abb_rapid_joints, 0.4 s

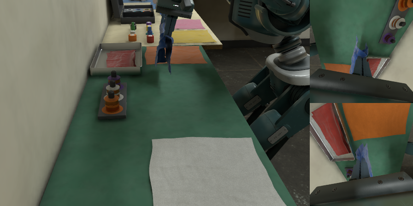R joints 91 36 -72 121 -90 94 -7, 394 -75 179, 21 17 -96, -98 -1 -21, 2. L joints 118 48 -102 123 -78 75 -16, 397 127 180, 21 -17 -96, 98 1 21, 1. Torso joints 267. Base. Camera 478 1162 449, -3 -89 -45, -100 4 -1
T_ROB_R: MoveAbsJ [91.3,36.3,-71.8,120.5,-90.4,94.5,-7.5], vmax, fine, tool0;
T_ROB_R: g_MoveTo 1.8;
T_ROB_L: MoveAbsJ [118.4,47.6,-101.8,123.0,-77.8,74.9,-16.3], vmax, fine, tool0;
T_ROB_L: g_MoveTo 1.2;
Set_torso [267.1];
Set_base [0.0,0.0,0.0];

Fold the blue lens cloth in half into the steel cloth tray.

T_ROB_R: MoveAbsJ [90.4,42.1,-71.0,115.4,-93.0,93.0,-19.1], vmax, fine, tool0;
T_ROB_R: g_MoveTo 0.0;
T_ROB_L: MoveAbsJ [116.2,37.7,-101.2,112.8,-80.9,73.2,-16.6], vmax, fine, tool0;
T_ROB_L: g_MoveTo 0.0;
Set_base [0.0,0.1,0.0];
